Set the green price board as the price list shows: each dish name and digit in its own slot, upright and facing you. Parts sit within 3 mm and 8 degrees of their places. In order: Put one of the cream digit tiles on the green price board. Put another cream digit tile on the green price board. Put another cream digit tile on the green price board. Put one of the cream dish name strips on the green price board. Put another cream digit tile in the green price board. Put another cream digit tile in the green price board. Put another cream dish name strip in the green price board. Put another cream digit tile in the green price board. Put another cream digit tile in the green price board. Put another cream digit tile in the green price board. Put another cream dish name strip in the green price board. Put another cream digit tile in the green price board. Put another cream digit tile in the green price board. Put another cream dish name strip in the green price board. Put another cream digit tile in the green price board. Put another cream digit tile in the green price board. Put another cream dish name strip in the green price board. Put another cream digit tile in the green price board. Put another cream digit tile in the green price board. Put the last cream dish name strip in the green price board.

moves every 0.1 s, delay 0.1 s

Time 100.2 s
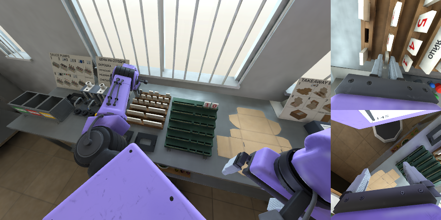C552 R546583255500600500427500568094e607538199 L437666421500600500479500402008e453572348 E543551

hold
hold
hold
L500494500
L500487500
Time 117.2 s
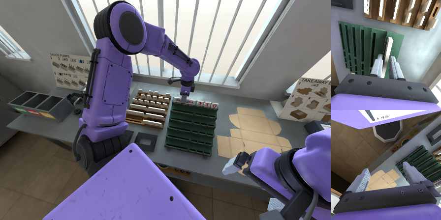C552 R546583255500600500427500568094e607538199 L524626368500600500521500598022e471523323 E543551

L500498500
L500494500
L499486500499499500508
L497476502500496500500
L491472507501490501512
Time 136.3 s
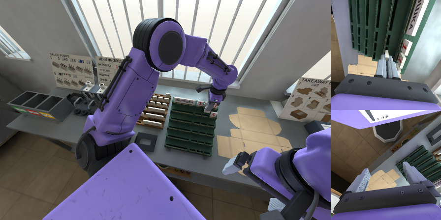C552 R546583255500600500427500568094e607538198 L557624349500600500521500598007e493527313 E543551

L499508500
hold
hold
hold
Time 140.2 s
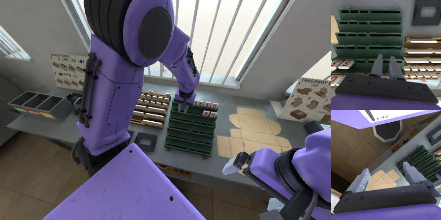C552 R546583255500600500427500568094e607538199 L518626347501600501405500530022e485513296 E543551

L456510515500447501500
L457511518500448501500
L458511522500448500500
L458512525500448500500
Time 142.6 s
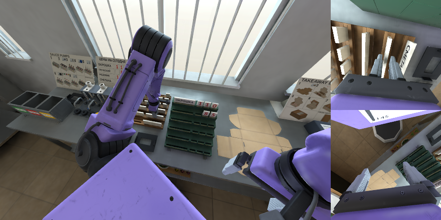C552 R546583255500600500427500568094e607538199 L478663366500600500479500402022e488534326 E543551

L500507500
hold
hold
hold
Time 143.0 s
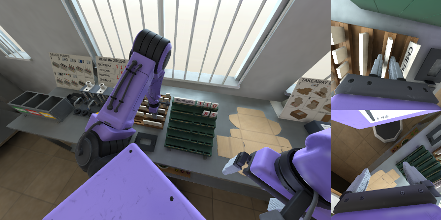C552 R546583255500600500427500568094e607538199 L478666366500600500479500402022e487537328 E543551

L500500500500500500478
hold
hold
hold
hold
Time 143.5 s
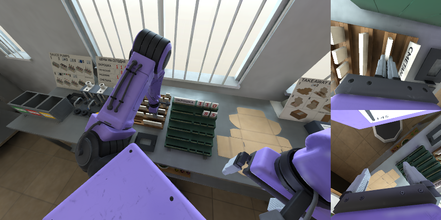C552 R546583255500600500427500568094e607538199 L478666366500600500479500402007e487537328 E543551

hold
L500494500
L500486500
L500471500
L501458499500501500500
L502442499500504500500
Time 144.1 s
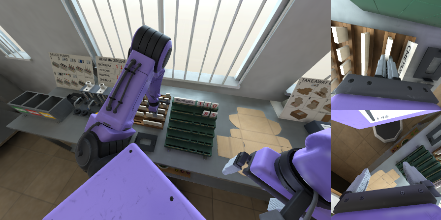C552 R546583255500600500427500568094e607538198 L478661366500600500479501402007e487533325 E543551

L504431499499507501500
L506423499499513501500
L510422497499521501500
L515427496500533500500e489472454
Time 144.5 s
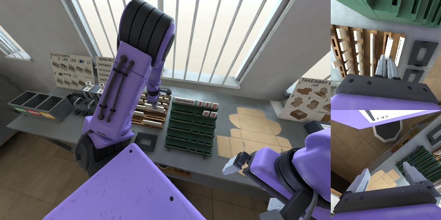C552 R546583255500600500427500568094e607538199 L479641366500600501473501404007e488520309 E543551

L520436495499543500500
L524452495499550500500
L525467495499553501500
L526482495499554500500
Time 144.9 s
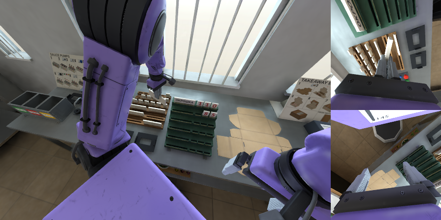C552 R546583255500600500427500568094e607538199 L486613364500600501428500430007e482511295 E543551

L526490495499554500500
L526494495500554500500
L526494494500554500500
L526494494500554499500
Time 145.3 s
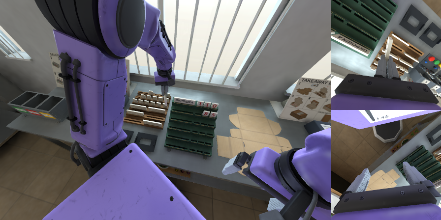C552 R546583255500600500427500568094e607538199 L495608362500600500401500485007e476509294 E543551

L526494494500554499500
L526496494500554500500
L526496494500554500500
L526498494500554500500
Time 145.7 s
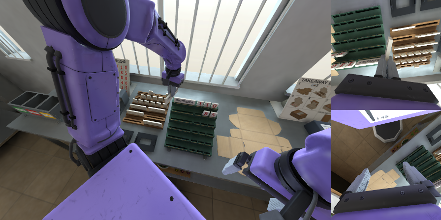C552 R546583255500600500427500568094e607538199 L506606360500600500420500560007e470508297 E543551

L525502494499553500500
L525510494500553500500
L524519495500551499500
L520531496500541499500
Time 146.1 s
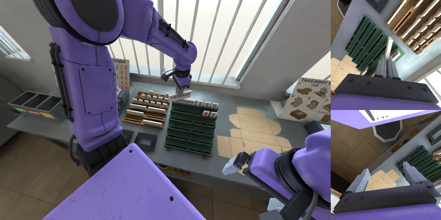C552 R546583255500600500427500568094e607538199 L515607358499600500478500597007e466510305 E543551

L514540497500529499500
L507542498500515500500
L502537499500506500500
L500526499
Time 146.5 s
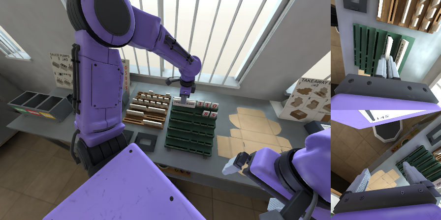C552 R546583255500600500427500568094e607538199 L521620357500600500520500598007e468516314 E543551

L499517499
L499508499
hold
L500500500
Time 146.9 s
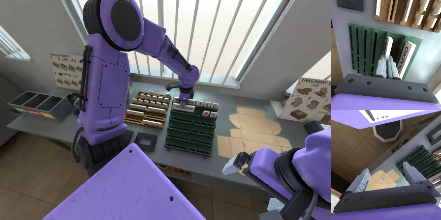C552 R546583255500600500427500568094e607538199 L521628356500600500521500598007e471518317 E543551

hold
L500500500
hold
L500500500
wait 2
L500501500
L500503500
L500505500
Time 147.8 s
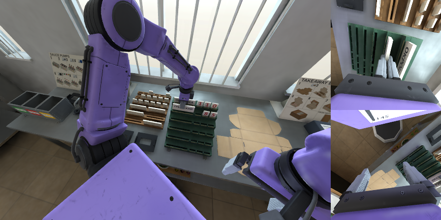C552 R546583255500600500427500568094e607538199 L521628356500600500521500598007e471518317 E543551

L500506500
L500506500
L500506500
L500506500
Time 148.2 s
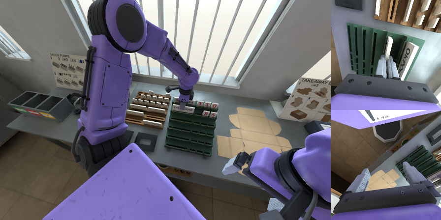C552 R546583255500600500427500568094e607538199 L521630356500600500521500598007e472519318 E543551

L500506500
L500506500
L500506500
L500505500
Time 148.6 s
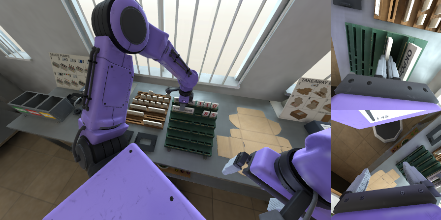C552 R546583255500600500427500568094e607538199 L521633357500600500521500598007e473520319 E543551

hold
hold
L500501499500500500515
hold
hold
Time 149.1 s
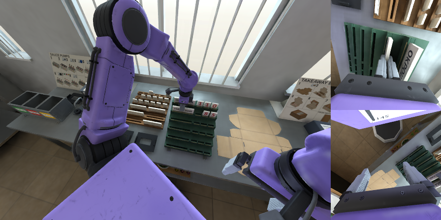C552 R546583255500600500427500568094e607538199 L521634357500600500521500598008e474521319 E543551

hold
L500499500
L500494500
L500487500
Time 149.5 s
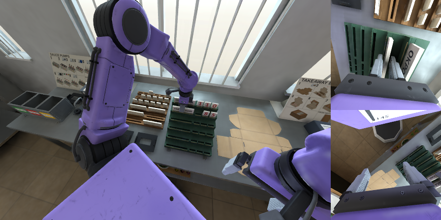C552 R546583255500600500427500568094e607538199 L521634356500600500521500598022e474521319 E543551

L498473501500499500500
L496463502500495500500
L488459506500485500500
L479464511500473500500
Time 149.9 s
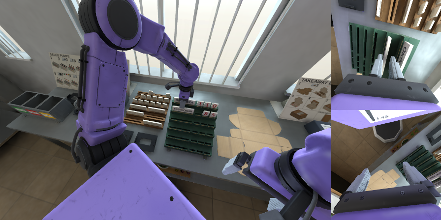C552 R546583255500600500427500568094e607538199 L520623357500600500517500599022e470517316 E543551

L469478516500461500500
L463492520500452500500
L460505523500448501500
L460511524500447501500
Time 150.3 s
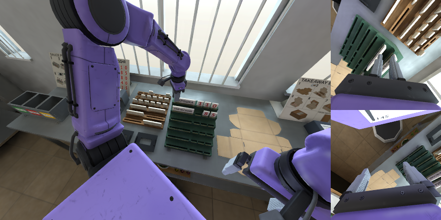C552 R546583255500600500427500568094e607538199 L511616362500600500474500597022e466513310 E543551

L462514525500447500500
L464514527500447500500
L467514530500447500500
L469514532500447501500
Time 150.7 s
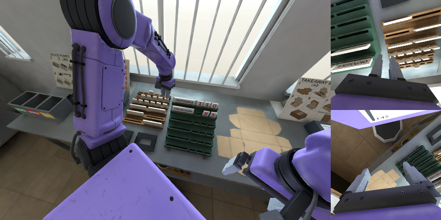C552 R546583255500600500427500568094e607538199 L495621373500600500413500550022e469514311 E543551

L472514534500447500500
L475514535501447500500
L478514538501447500500
L480514540501447501500
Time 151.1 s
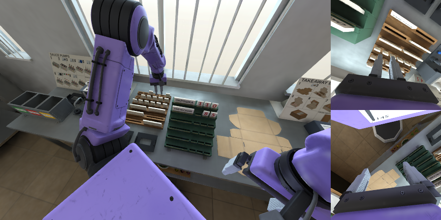C552 R546583255500600500427500568094e607538199 L484626385500600500402500483022e474520318 E543551

L482515542500447501500
L484517543501447500500
L486524543501449500500
L487532540501453500500
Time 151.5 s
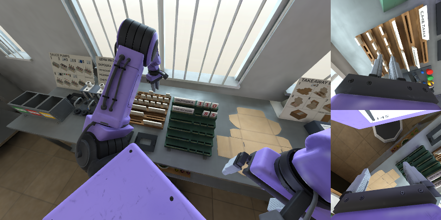C552 R546583255500600500427500568094e607538199 L478632401500600500435500424022e478532328 E543551

L490540531501462500500
L493544522501473500500
L497542512501485500500
L499536505
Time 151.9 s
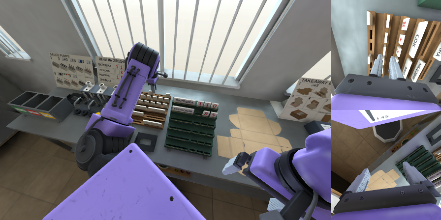C552 R546583255500600500427500568094e607538198 L474647412499600499476499403022e478549338 E543551

L500525501
L500516500501500499500
L500508500
hold
